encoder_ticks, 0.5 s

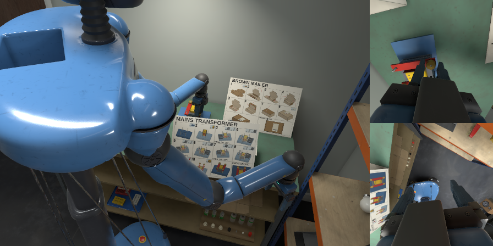R joints 3 27 81 0 -108 -3, 590 -241 1027, 0 0 -100, 0 -100 0, 94. L joints 25 29 67 0 -96 -82, 558 440 968, 0 0 -100, -84 -55 0, 33. Torso joints 829. Base. Camera -17 -650 1936, 31 69 -65, 93 -38 4
2081,2355,2972,2048,817,2015,94,2334,2377,2814,2048,954,1118,33,829,0,0,2048

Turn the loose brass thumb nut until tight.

2081,2355,2972,2048,816,2015,94,2335,2381,2807,2051,953,1835,33,829,0,0,2048
